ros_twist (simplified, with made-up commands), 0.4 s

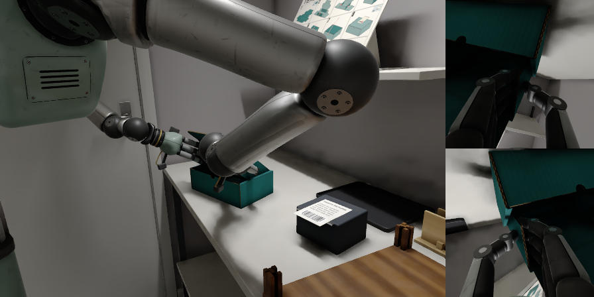R 522 -122 897, 82 30 -49, -20 95 25, 0, tips 0 -10 144, 23 5 146, 0 5 146, -23 6 146. L 534 92 901, 77 -38 -50, 31 92 -23, 1, tips 0 12 144, 23 -7 147, 0 -7 146, -23 -7 147. Base. Camera -128 -653 1186, 70 67 -26, 68 -73 -6

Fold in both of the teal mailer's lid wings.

right_twist: {linear: {x: -0.005, y: -0.004, z: -0.017}, angular: {x: -0.10, y: -0.14, z: 0.05}}
right_gripper: {position: 0.000}
right_thumb: {thumb_x: 0.000, thumb_y: 0.000, thumb_z: 0.000}
right_index: {index_x: 0.000, index_y: 0.000, index_z: 0.000}
right_middle: {middle_x: 0.000, middle_y: 0.000, middle_z: 0.000}
right_ring: {ring_x: 0.000, ring_y: 0.000, ring_z: 0.000}
left_twist: {linear: {x: -0.006, y: 0.006, z: -0.016}, angular: {x: 0.07, y: -0.15, z: -0.07}}
left_gripper: {position: 0.019}
left_thumb: {thumb_x: 0.000, thumb_y: 0.033, thumb_z: 0.001}
left_index: {index_x: 0.000, index_y: -0.036, index_z: 0.000}
left_middle: {middle_x: 0.000, middle_y: -0.027, middle_z: 0.001}
left_ring: {ring_x: 0.000, ring_y: -0.029, ring_z: -0.001}
cmd_vel: {linear: {x: 0.000, y: 0.000}, angular: {z: 0.000}}
